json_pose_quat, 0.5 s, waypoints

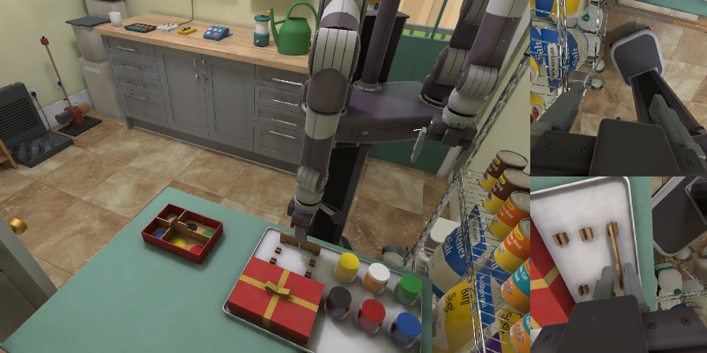R 273 -285 63, 0 1 -100, -83 56 1, 17. L 253 68 277, -1 0 -100, -56 -83 0, 94. Base. Camera 794 -519 738, -75 17 -64, 19 98 4
{"right": {"position": [0.273, -0.285, 0.063], "rotation": [0.001, 0.468, -0.884, -0.003], "gripper": 0.017}, "left": {"position": [0.253, 0.068, 0.277], "rotation": [0.000, -0.956, 0.293, 0.004], "gripper": 0.094}, "base": [0.000, 0.000, 0.000]}

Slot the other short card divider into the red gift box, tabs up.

{"right": {"position": [0.273, -0.284, 0.060], "rotation": [0.000, 0.468, -0.884, -0.003]}}
